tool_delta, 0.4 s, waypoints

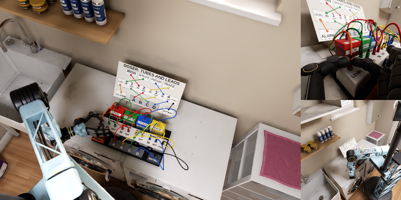R -234 1315 568, 91 2 42, 42 -4 -91, 3, tips 0 -15 158, 30 95 176, 0 12 161, -30 95 177. Base. Camera 1401, 4 88 48, 100 -5 0

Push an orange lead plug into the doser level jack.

R490501498500499500497t500515490i500500500m500476483r500500500 B500500500
